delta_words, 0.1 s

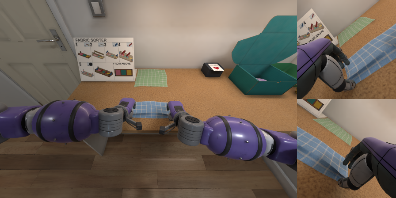R 112 430 310, 0 93 36, 0 -36 93, 33, tips 15 23 124, 21 71 125, 4 70 125, -13 71 122. L -85 416 310, 0 96 28, -10 28 -96, 40, tips 15 -20 124, 21 -74 126, 4 -74 125, -12 -75 122. Base. Head 0 46. Camera 464, 0 72 70, 100 0 0

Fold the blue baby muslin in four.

R right 2 up 10 near 2 tipnear 4 tipright 1 close 1t500500500i500500500m500499500r500500500 L right 3 up 14 away 1 tipnear 5 cw 7 tipleft 1 open 3t500502500i500498500m500498500r500498500 B500500500 E500501
